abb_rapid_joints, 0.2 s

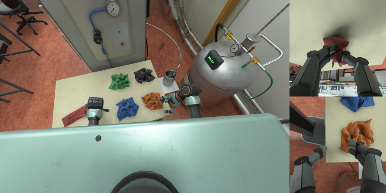R joints -15 5 119 31 -104 -6, 321 -156 892, -5 42 -90, 96 25 7, 55, tips 0 -36 145, 12 35 147, -12 36 147. L joints -20 2 115 -23 -88 -17, 338 342 849, 13 42 -90, -96 29 0, 0, tips 0 6 143, 12 -8 145, -12 -8 145. Torso joints 822. Base. Head -4 66. Camera 111 -4 1560, 41 -3 -91, -7 -100 0
T_ROB_R: MoveAbsJ [-14.7,5.2,119.2,31.4,-104.4,-6.4], vmax, fine, tool0;
T_ROB_R: g_MoveTo 54.7;
T_ROB_R: Set_thumb [0.0,-36.4,145.4];
T_ROB_R: Set_index [11.5,35.0,146.6];
T_ROB_R: Set_middle [-11.5,35.8,147.0];
T_ROB_L: MoveAbsJ [-19.5,1.9,115.1,-22.9,-88.1,-16.8], vmax, fine, tool0;
T_ROB_L: g_MoveTo 0.0;
T_ROB_L: Set_thumb [0.0,6.0,143.1];
T_ROB_L: Set_index [11.5,-7.7,145.1];
T_ROB_L: Set_middle [-11.5,-8.4,145.5];
Set_torso [822.2];
Set_base [0.0,0.0,0.0];
Set_head [-3.9,66.0];

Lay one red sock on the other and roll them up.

T_ROB_R: g_MoveTo 54.9;
T_ROB_R: Set_thumb [0.0,-36.5,145.4];
T_ROB_R: Set_index [11.5,36.0,147.4];
T_ROB_R: Set_middle [-11.5,34.9,147.0];
T_ROB_L: MoveAbsJ [-22.0,-5.1,113.1,-33.5,-81.1,-17.8], vmax, fine, tool0;
T_ROB_L: Set_thumb [0.0,-12.1,132.6];
T_ROB_L: Set_index [11.5,7.4,137.6];
T_ROB_L: Set_middle [-11.5,7.6,137.8];
Set_base [0.0,0.2,0.0];
